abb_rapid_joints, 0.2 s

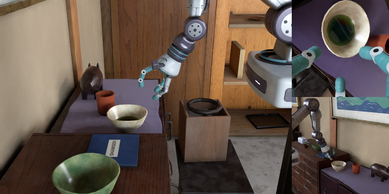R joints 5 40 139 -31 60, 431 -29 150, 53 -4 -85, 35 -90 27, 56, tips 0 -34 123, 30 17 123, -30 17 123. Torso joints 766. Camera 432 878 516, 2 -92 -39, -100 -2 -1
MoveAbsJ [4.7,39.8,139.1,-30.9,60.1], vmax, fine, tool0;
g_MoveTo 55.7;
Set_thumb [0.0,-34.3,123.1];
Set_index [29.8,17.2,122.9];
Set_middle [-30.2,17.5,123.1];
Set_torso [765.7];

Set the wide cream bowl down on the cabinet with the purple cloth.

Stop;
